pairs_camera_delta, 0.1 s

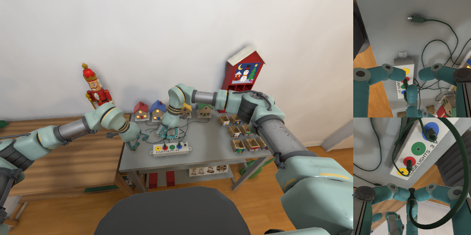R -57 102 626, -29 84 46, 15 51 -84, 8, tips 0 -13 131, 10 6 131, -10 6 131. L -184 118 625, 22 52 82, -61 -58 54, 23, tips 0 20 132, 17 -10 133, -17 -10 133. Base. Camera 639, 0 -72 -69

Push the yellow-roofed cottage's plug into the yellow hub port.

R: position x=-30 y=+21 z=+15 rotation rx=+9.4 ry=+8.0 rz=-7.6 grip=-8 thumb thumb_x=+0 thumb_y=+13 thumb_z=-9 index index_x=-17 index_y=-11 index_z=-15 middle middle_x=+18 middle_y=-10 middle_z=-15 | L: position x=-39 y=+9 z=+19 rotation rx=-9.6 ry=-13.5 rz=-4.6 grip=-1 thumb thumb_x=+0 thumb_y=+0 thumb_z=+0 index index_x=+0 index_y=+0 index_z=+0 middle middle_x=+0 middle_y=+0 middle_z=+0 | base forward=+0 left=+0 turn_left=+0.0
